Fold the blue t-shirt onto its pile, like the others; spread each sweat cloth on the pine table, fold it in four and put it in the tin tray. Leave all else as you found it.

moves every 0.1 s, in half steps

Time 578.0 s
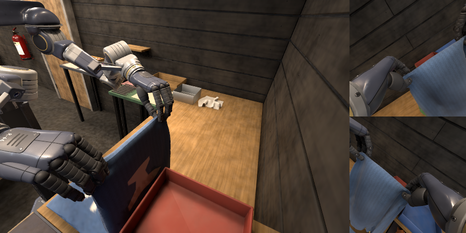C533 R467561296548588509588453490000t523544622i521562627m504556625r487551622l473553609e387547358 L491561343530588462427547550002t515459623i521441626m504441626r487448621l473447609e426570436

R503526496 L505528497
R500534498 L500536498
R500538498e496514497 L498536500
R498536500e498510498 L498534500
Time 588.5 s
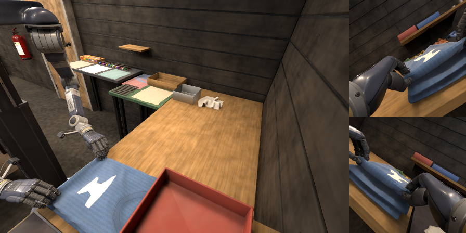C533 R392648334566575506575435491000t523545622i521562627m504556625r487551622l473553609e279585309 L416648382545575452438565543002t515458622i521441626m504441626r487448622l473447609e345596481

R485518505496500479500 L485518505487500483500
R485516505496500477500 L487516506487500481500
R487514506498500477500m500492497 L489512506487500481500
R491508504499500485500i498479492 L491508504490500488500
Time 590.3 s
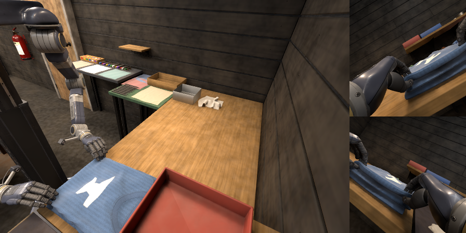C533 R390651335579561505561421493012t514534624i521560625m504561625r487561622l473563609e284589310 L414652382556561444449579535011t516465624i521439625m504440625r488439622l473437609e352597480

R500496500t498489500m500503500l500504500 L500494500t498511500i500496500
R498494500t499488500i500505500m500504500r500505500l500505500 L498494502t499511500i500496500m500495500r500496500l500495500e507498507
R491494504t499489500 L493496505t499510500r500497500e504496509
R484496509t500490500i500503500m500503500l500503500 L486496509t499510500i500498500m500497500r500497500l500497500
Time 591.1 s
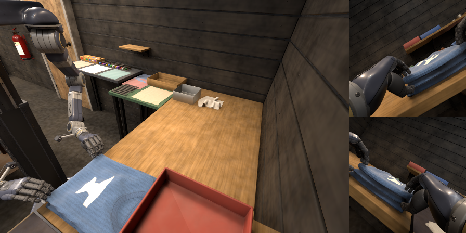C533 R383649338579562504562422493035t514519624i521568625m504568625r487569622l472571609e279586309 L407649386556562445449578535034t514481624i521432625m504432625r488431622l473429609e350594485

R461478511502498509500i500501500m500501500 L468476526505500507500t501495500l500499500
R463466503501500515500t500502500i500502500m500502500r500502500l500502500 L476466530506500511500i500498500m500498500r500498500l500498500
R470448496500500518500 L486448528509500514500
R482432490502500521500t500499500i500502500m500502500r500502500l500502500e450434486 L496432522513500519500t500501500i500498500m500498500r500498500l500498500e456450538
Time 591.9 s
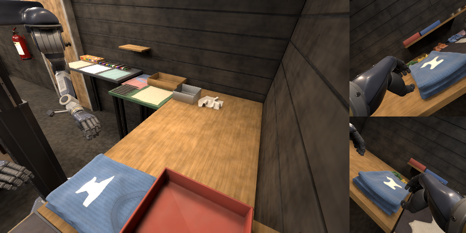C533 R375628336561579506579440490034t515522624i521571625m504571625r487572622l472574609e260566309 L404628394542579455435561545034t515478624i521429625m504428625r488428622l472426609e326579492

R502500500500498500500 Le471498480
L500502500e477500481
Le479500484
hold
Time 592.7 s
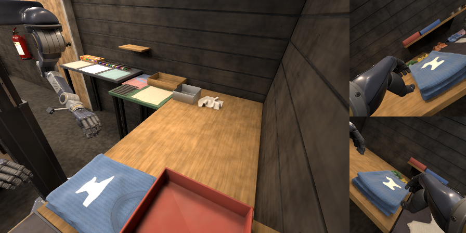C533 R376624334558582507582443491036t515522624i521572625m504572625r487573622l472575609e257566313 L405624394539581456433557547035t515478624i521428625m504427625r488427622l472426609e315579482

R510478492502500511500e469534594 L516474499505500507500
R511472494502498509500e473558648 L515472499505500507500
R513464494501498504500e497560640 L514472501505500507500
R523456488502498511500e530568606 L525462495506502511500e501530445
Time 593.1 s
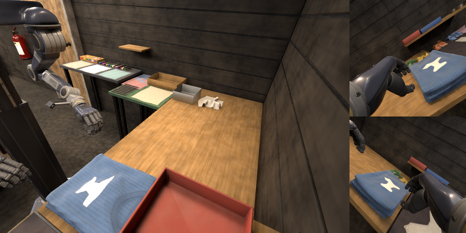C533 R378618333553584508585448491036t515521624i521572625m504572625r487573622l472575609e253576338 L409618394534585460430551549036t515478624i521428625m504427625r488427622l472426609e311581472

R537446468502498521500e574594568 L547444487509502516500e531564416
R546440454501500525500 L564436486513500519500e569590408
R548446452502502523500 L565444488513498519500
R538460463502502519500 L553458492509500514500
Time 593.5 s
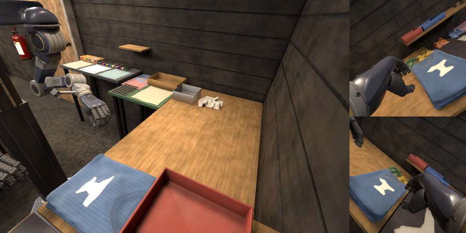C533 R387606324539591509592461490036t515521624i521572625m504572625r487573622l472575609e276597346 L420606391523592467424538552036t515478624i521428625m504427625r488427622l472425609e325598454

R517480485 L527480499505500507500
R502494502
R493498507500500500500 L491498504
hold
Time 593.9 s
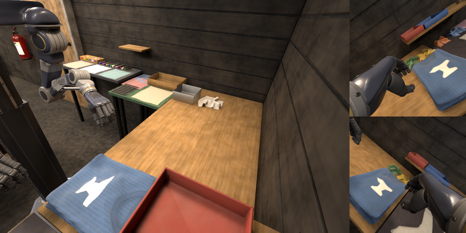C533 R389603322535593510593466489036t515521624i521572625m504572625r487573622l472575609e285602347 L424604391520593469423534553036t515478624i521428625m504427625r488427622l472425609e333602452

hold
hold
L502500500
R502502500 L502500500
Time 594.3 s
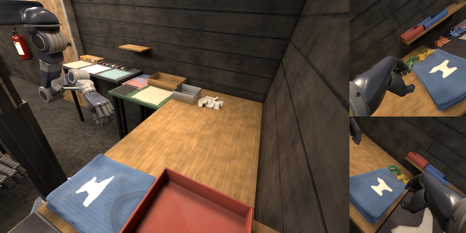C533 R389604322535593510593466489036t515521624i521572625m504572625r487573622l472575609e285602347 L424604391520593469423534553036t515478624i521428625m504427625r488427622l472425609e333602452

hold
R500500502
hold
L500500502
hold
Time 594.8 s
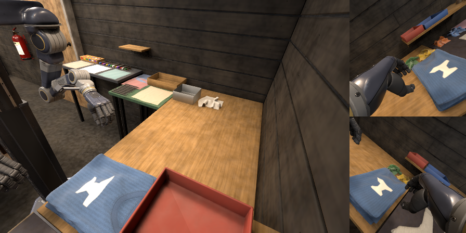C533 R389604322535593510593466489036t515521624i521572625m504572625r487573622l472575609e286602347 L424604391520593469423534553036t515478624i521428625m504427625r488427622l472425609e333602452

B502503500
B507510500
B513519500
B519527500
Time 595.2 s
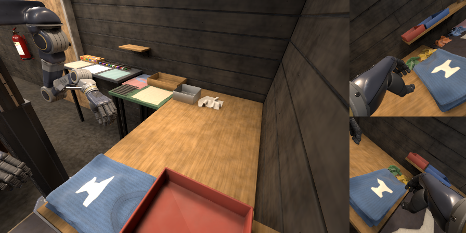C533 R393604324536593510593465489036t515521624i521572625m504572625r487573622l472575609e290602349 L427603393521593469423535553036t515478624i521428625m504427625r488427622l472425609e338602454

B524533500
B528540499
B531545499
L500500500 B534549500
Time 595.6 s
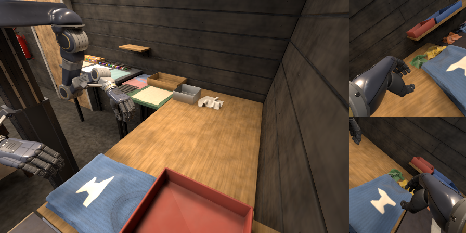C533 R412604334536593510593466489036t515521624i521572625m504572625r487573622l472575609e309602359 L447604403520593469423534553036t515478624i521428625m504427625r488427622l472425609e356602464

B537552500
B538554499
B538554499
B537553500
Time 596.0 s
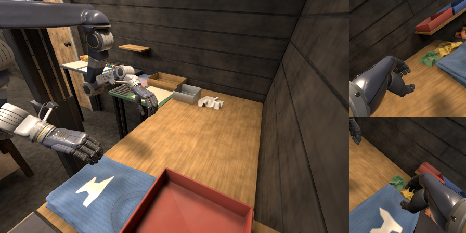C533 R434604346535593510593466489036t515521624i521572625m504572625r487573622l472575609e334602373 L469604415520593469423534553036t515478624i521428625m504427625r488427622l472425609e382602478

B536551500
B534548500
B530543500
B526538499
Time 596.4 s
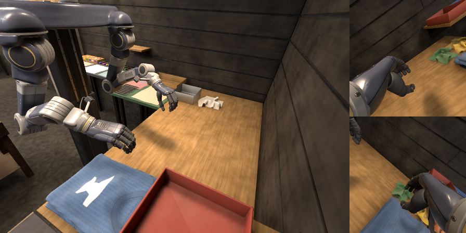C533 R459604359535593510593466489036t515521624i521572625m504572625r487573622l472575609e357602385 L494604428520593469423534553036t515478624i521428625m504427625r488427622l472425609e405602490

B522531499
B517523500
B511515500
B505508500
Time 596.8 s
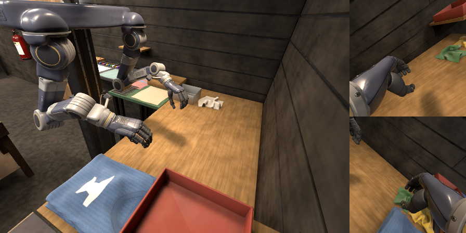C533 R473604367535593510593466489036t515521624i521572625m504572625r487573622l472575609e369602392 L508604436520593469423534553036t515478624i521428625m504427625r488427622l472425609e417602496

hold
hold
hold
hold
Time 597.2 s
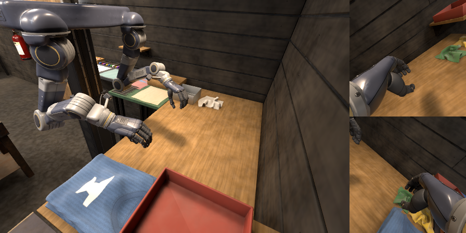C533 R472604367536593510593466489036t515521624i521572625m504572625r487573622l472575609e369602392 L507604435520593469423535554036t515478624i521428625m504427625r488427622l472425609e417602497

hold
hold
hold
hold
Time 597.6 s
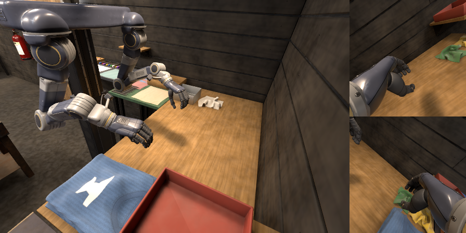C533 R473604367535593510593466489036t515521624i521572625m504572625r487573622l472575609e369602392 L508604436520593469423534554036t515478624i521428625m504427625r488427622l472425609e417602497

R508502500500504502500 L508502500502506500500
R521506496499508506500 L523508498506512501500
R538512493498512508500 L540514496510518500500
R551518492500516512500 L553516492512522500500m500501500
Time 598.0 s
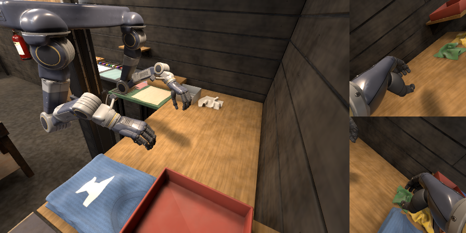C533 R476605366533594508594468485036t515521624i521572625m504572625r487573622l472575609e377605393 L511605435518594471426532559036t515478624i521428625m504427625r488427622l472425609e426605494

R554524492499520514500 L556518486514528501500
R553530490497522514500 L554518484516530501500
R549536487497522516500 L550518483516530501500
R545538486497522516500 L545518480516532501500t500499500r500501500
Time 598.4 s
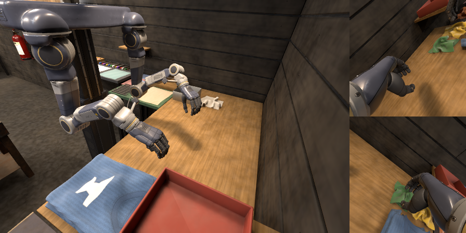C533 R489613363522598502593480469036t515521624i521572625m504572625r487573622l472575609e393608397 L525610432511597480443523579035t515478624i521428625m504428625r488427622l472425609e447608488

R541540488497522514500 L541516479514534501500t500499500i500501500
R538544485498520512500t500501500i500499500m500499500l500499500 L537516477510534500500t501500500
R534550484498518510500 L532516474508534500500t500501500
R529556485500516508500 L526516470506534501500t500501500
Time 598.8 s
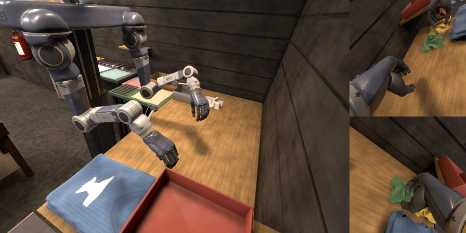C533 R498623359512599499588489455035t515522624i521572625m504572625r487573622l472574609e404607401 L534614426506599487466514593035t515478624i521429625m504428625r488428622l472425609e464605484

R527562487500516508500 L521516465506534501500t499500500
R525566487500516508500r501499500 L518514461506534501500t500499500
R521566488501514506500 L512512462506532501500
R516562489499512506500r500499500 L509512465506528501500
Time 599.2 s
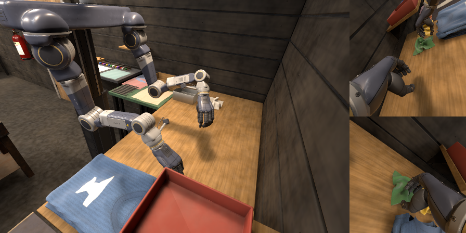C533 R504638356505600499583495445034t515522624i521571625m504571625r488572622l472574609e410606402 L538618418501600491491509599034t515478624i521429625m504428625r488428622l472425609e476601481

R510548492499510504500 L503508472504520501500
R505532495500506502500e517496509 L500504480502514500500
R500516498500504502500
hold
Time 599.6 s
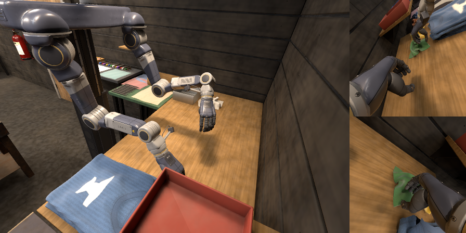C533 R506646355502600499580498440034t515522624i521571625m504571625r487572622l472574609e413606404 L539620414499600493503507600034t515478624i521429625m504428625r488428622l472425609e481598478

L498498502
hold
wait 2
R496498499 L496498499
R494496499 L494498501
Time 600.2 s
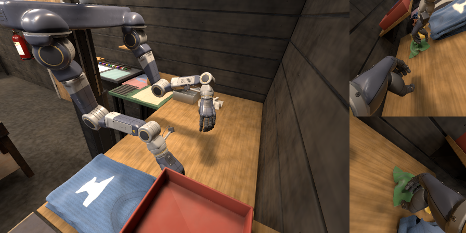C533 R505646355502600499580498440034t515522624i521571625m504571625r487572622l472574609e413606404 L539619414499600493503507600034t515478624i521429625m504428625r488428622l472425609e481598478

hold
hold
hold
R500514498
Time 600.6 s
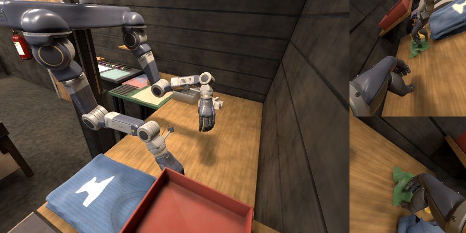C533 R505646355502600499580498440034t515522624i521571625m504571625r487572622l472574609e412606404 L538619414499600493503507600034t515478624i521429625m504428625r488428622l472425609e481598478

R501528494
R499538494
R498544498 L498498500
R496542499
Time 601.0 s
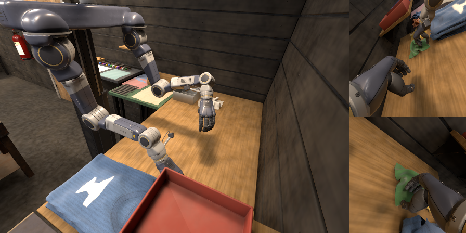C533 R505653354502600499580498440034t515522624i521571625m504571625r487572622l472574609e412606403 L538619414499600493503507600034t515478624i521429625m504428625r488428622l472425609e481598478

R498536502
R498528502
R498522502
R496518501
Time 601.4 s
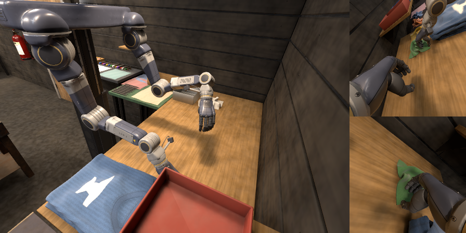C533 R505660354502600498580497440033t515522624i521571625m504570625r487571622l472574609e412606403 L538619414500600493503507600034t515478624i521429625m504428625r488428622l472425609e481598478

R498514500m501502501r500501500
Rm501503501
Rm501504502
Rm500505502r500502501
Rm500505503r500503501
Rm500505502r500499501l500497500
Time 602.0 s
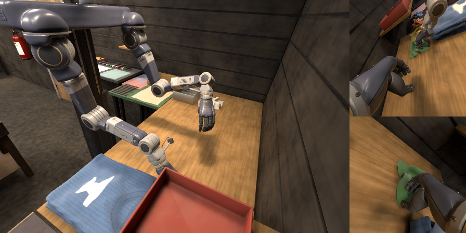C533 R506661353503600497580496440033t515522624i521571625m504569624r488571621l472574609e412606403 L538619414500600493503507600034t515478624i521429625m504428625r488428622l472425609e481598478

Rt501506499i500497499m500502501r500496500l500494500
R498510502t501513498i500493499m500500501
Rt501517496i500491498m500498500
Ri500493499m500498501r500496500l500498500
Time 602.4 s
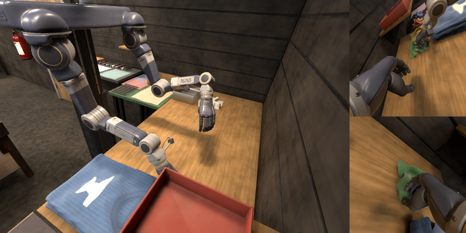C533 R506661353503600497580496440014t516536621i521564624m504567623r488568621l472568609e412606403 L538619414499600493503507600034t515478624i521429625m504428625r488428622l472425609e481598478

R496510501t501508498i500495499m500498501r500495500l500497500
Ri500496499m500498501
Rt500503500i500496500m500498501r500496500l500497500
R496510501t500503500m500498501r500496500l500497500
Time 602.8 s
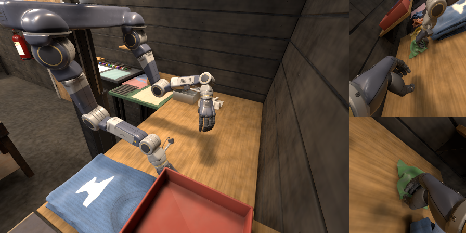C533 R506661353503600497580496440006t516541621i521560624m504563623r487564621l472565609e413606403 L538619414499600493503507600034t515478624i521429625m504428625r488428622l472425609e481598478

Rt500504499i499496500m500497501r500496500
Rt500504499i499496499m500497501r500496500l500497500
R494510501t500505499i500495499r500496500l501497500
R494510501m500498501r500496500
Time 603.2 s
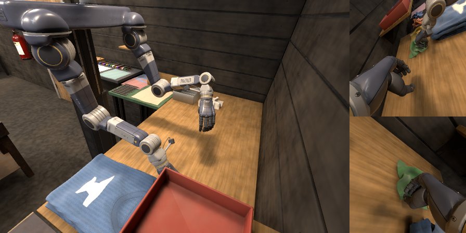C533 R507661353503600497580496440002t516542621i521558624m504560623r487560621l472561609e413606403 L538619414499600493503507600034t515478624i521429625m504428625r488428622l472425609e481598478

R494510501t501506498l500498500
R494510501i500495499m500497501r500497500l500498500
R494510501t501507497r500497500l500498500
R496510501t500506498r500497500l500498500
Rt500505499i499496499m500498500r500497500l500498500
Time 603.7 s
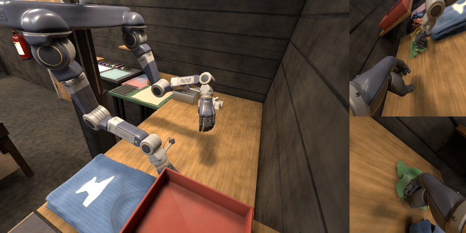C533 R507660353503600497580496440000t517545620i521555624m504558624r487557621l472558609e414605403 L538619414499600493503507600034t515478624i521429625m504428625r488428622l472425609e481598478

R494512501
R494512499t500505499m501497500r500497500l500499500
Rt500506498i500496499l500498500
R494510501r500497500
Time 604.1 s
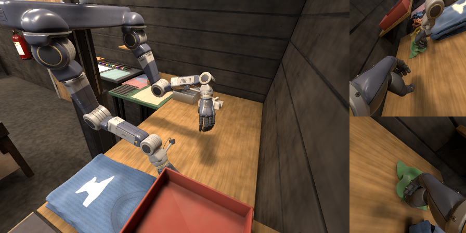C533 R508660352503600497580496440000t517545621i521554624m504557624r487555622l472556609e415605403 L538619414499600493503507600034t515478624i521429625m504428625r488428622l472425609e481598478

Rt500507497i500495498
Rm500497499
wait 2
R495502503
R495494503m500497500
R497482506
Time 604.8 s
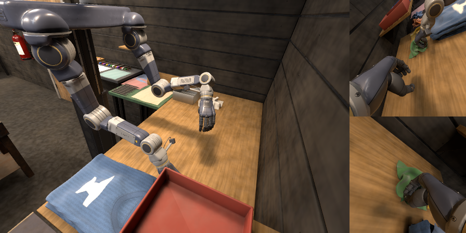C533 R507660353502600498580497440000t517545621i521554624m504557624r487554622l472555609e415605403 L538619414499600493503507600034t515478624i521429625m504428625r488428622l472425609e481598478

R498470510
R499462516r500499500l500499500
R498460522t500508497i500494498
R500466531
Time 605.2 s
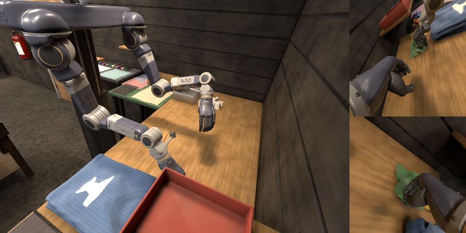C533 R507652356502600498580497440000t517545621i521555624m504556624r487553622l472554609e413606404 L538619414499600493503507600034t515478624i521429625m504428625r488428622l472425609e481598478

R502472533
R500484522m500497499r500499500
hold
hold
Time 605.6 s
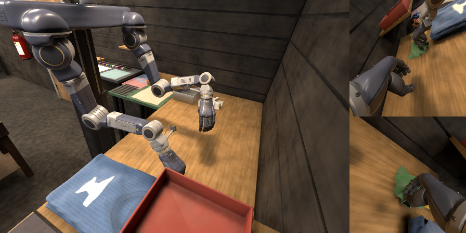C533 R508649361502600498580497440000t517545621i521555624m504556625r487552622l472554609e412606404 L538619414499600493503507600034t515478624i521429625m504428625r488428622l472425609e481598478

hold
hold
hold
R500490508500498500500 L500498508
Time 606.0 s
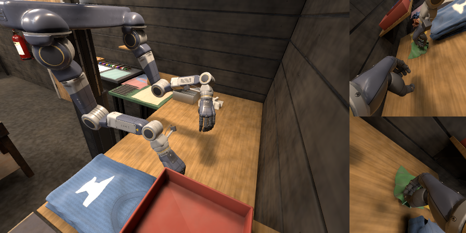C533 R508649360502600499580498440000t516545621i521555624m504556625r487552622l472554609e412606404 L538619414499600493503507600034t515478624i521429625m504428625r488428622l472425609e481598478

R503482517 L503498515500502498500
R503472525498496498500 L504498523
R504464531498496498500 L506496532500502500500
R507454538498494498500 L508496540
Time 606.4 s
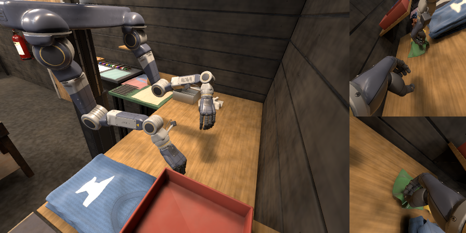C533 R509643365503600498581496442000t516545621i521555624m503556625r487552622l472554609e412606404 L540619419500600493504507600034t515478624i521429625m504428625r488428622l472425609e481598480

R510446545498492498500 L510496545500502500500
R509442549500492498500e513494517 L509496547500504500500
R508440551500492498500e517494520 L511498549
R507438548498488498500e517494516 L511498549500502500500
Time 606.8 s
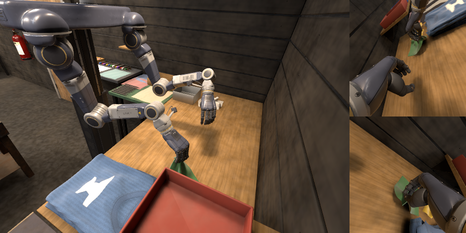C533 R511632374505600498584495447000t517545621i521555624m503556625r487552622l472554609e413605407 L542618428500600493506507600034t515478624i521429625m504428625r488428622l472425609e481598483

R505438546498486498500i499493498 L509498549
R507438546498486498500 L509498549500502500500
R508438544498486498500t500508497l500499500 L509498549500504500500
R508436544500486498500m501496498 L507498548
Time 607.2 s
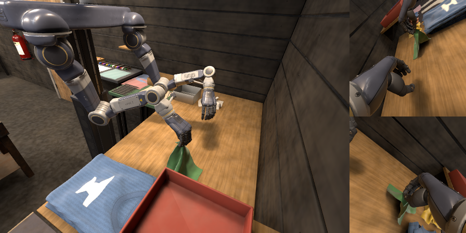C533 R513619385507600496589492456000t516545621i521554625m503556625r487552622l472554609e417603410 L545619439500600492507508599034t515478624i521429625m504428625r488428622l472425609e482598486

R508438544500486498500 L507500548500502500500
R507438546498484498500r500499500 L507502548498502500500
R509440547498484498500 L507504548496502499500
R511442547499482496500 L505508548496502501500
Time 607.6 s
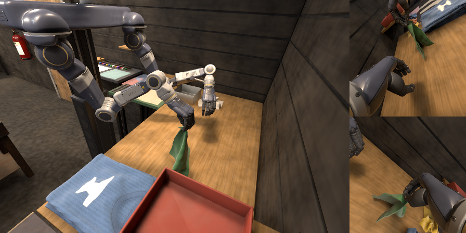C533 R516605395509600497594490466000t517545621i521555625m504556625r487551622l472553609e424600414 L547619449500600491509509599034t515478624i521429625m504428625r488428622l472425609e483597489

R511442547499480496500 L505512548498502502500
R511444547500480498500 L505514548498502500500
R513448547500480498500e533474527 L503514545496502499500
R512456543501482496500 L503512539
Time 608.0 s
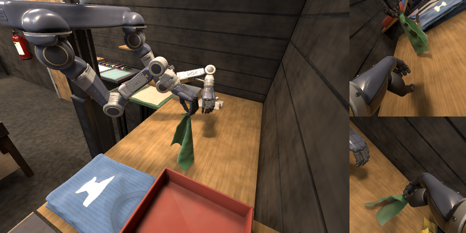C533 R520591407512599498598488482000t517545621i521555625m504556625r487551622l472553609e431595419 L549622461499599488511513599034t515478624i521429625m504428625r488428622l472425609e483597493

R509464536500484498500m500496499 L500510533498502500500
R505472525500488498500 L500508522498502500500
R503480515500492498500t500509497 L499504514
R501490506i499492497 L498502508
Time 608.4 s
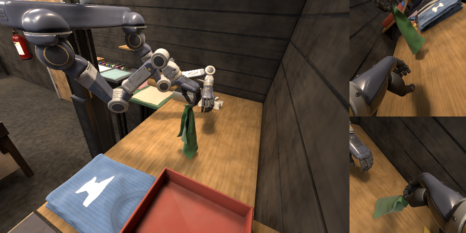C533 R522585414514599499599486492000t517545622i521554625m504555625r487551622l472553609e434592422 L549625467499599486512514598034t515478624i521429625m504428625r488428622l472425609e484597495

Rl500499500
R496498499t500510496m500496498r500499500
hold
hold
